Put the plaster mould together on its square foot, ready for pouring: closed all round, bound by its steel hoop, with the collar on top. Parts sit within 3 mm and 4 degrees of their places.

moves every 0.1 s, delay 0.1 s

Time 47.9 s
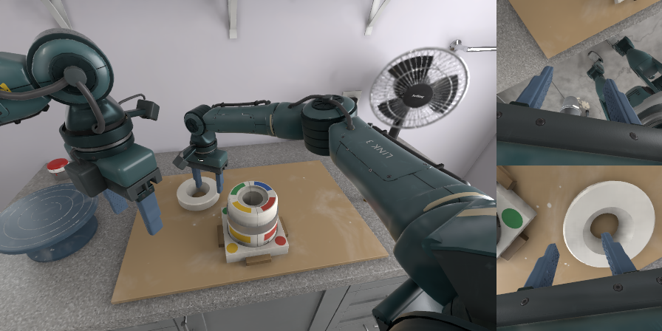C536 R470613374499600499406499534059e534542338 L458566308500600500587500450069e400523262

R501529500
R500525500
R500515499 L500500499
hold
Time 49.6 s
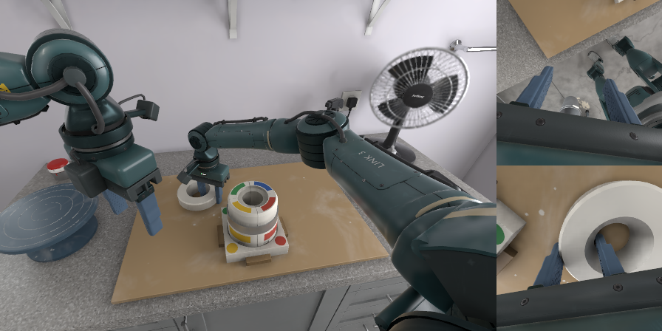C536 R470624374499600499406499534042e533548337 L458566308500600500587500450069e399523262

R502475499
R502459497e511476504
R504450495e514472503 Le500497499
R506444494e516470502
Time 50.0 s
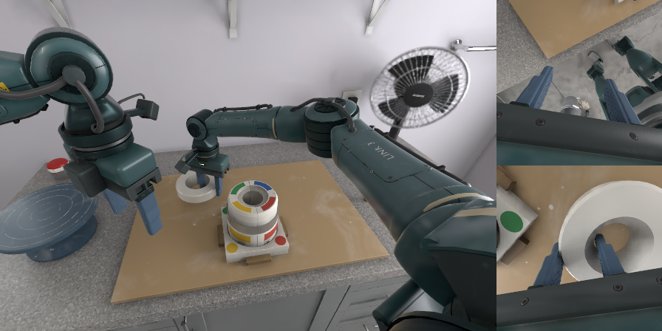C536 R471612373499600499406500534042e535543338 L458566308500600500587500450069e400522262

R507445494e514473501
R509450491e517475499
R514454487499500501500e522478499
R523469480e534484498
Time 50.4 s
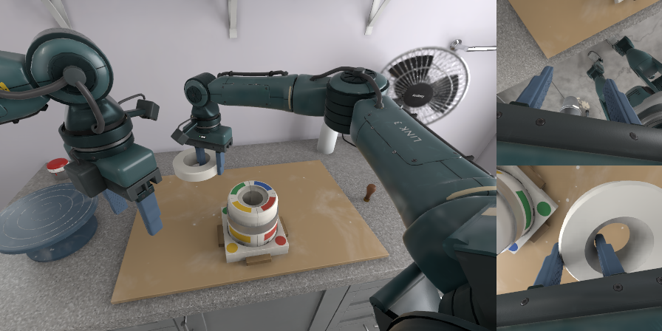C536 R475591370499600499406500534042e542532338 L458566308500600500587500450069e400522261

R532485473e542490497
R536497470
R536501470
R536502469
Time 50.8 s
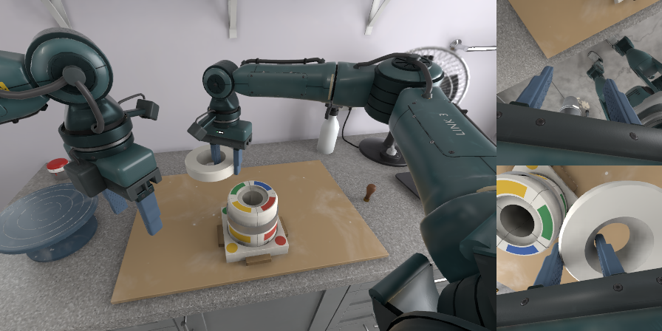C536 R488585359499600499406499534042e558527337 L458566308500600500587500450069e399522262

R536502469 L500500500
R537502469
R535502470e537503485
R529501475e530502486
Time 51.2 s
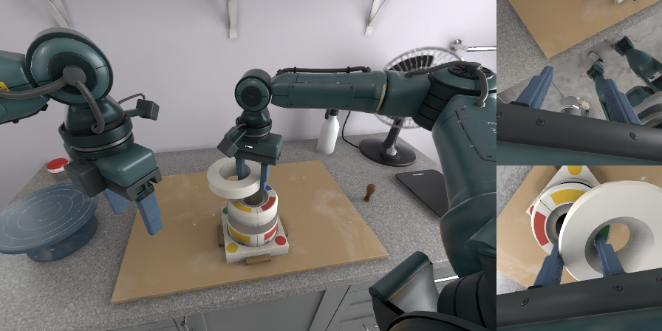C536 R503586347499600499406499534042e576529333 L458566308500600500587500450069e399522262

R522501481e523502488
R512501490
hold
hold
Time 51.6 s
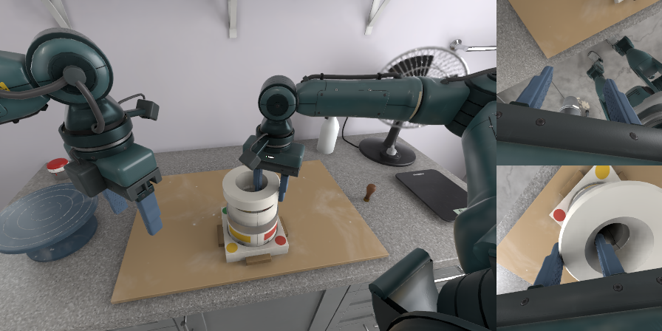C536 R511587340499600498406499534042e586530328 L458566308500600500587500450069e399522262

hold
R501503500
R502507501
R502508501
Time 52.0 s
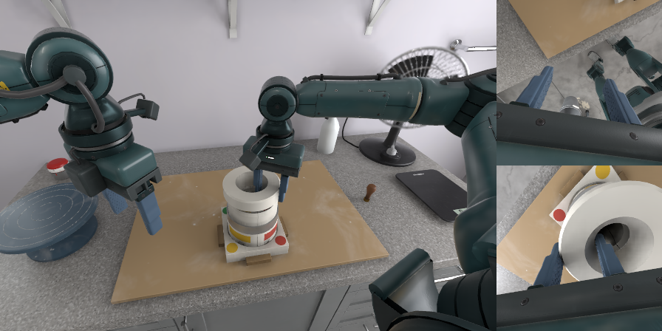C536 R511588340499600498406500534042e586530328 L458566308500600500587500450069e400522262

R501507501
R500506500
R500506500
hold
